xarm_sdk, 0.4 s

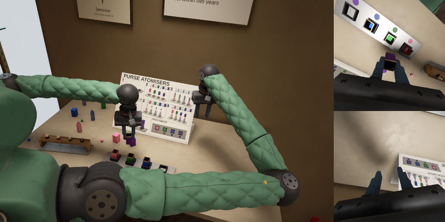R 529 -665 1032, 0 0 -100, 0 100 0, 40. L 468 -322 976, 0 0 -100, 8 100 0, 25. Base. Camera -342 -317 1638, 82 -17 -54, -16 -99 6
right.set_servo_cartesian([529.0, -664.8, 1032.3, 179.9, 0.1, 179.9])
right.set_gripper_position(311)
left.set_servo_cartesian([467.6, -322.0, 976.0, 179.9, -0.1, 175.4])
left.set_gripper_position(194)
base.move(0.0, 0.0, 0.0)

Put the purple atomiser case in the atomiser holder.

right.set_servo_cartesian([529.1, -664.6, 1032.4, 179.9, 0.1, 180.0])
left.set_servo_cartesian([407.4, -400.4, 975.7, 180.1, 0.0, 164.4])
left.set_gripper_position(109)
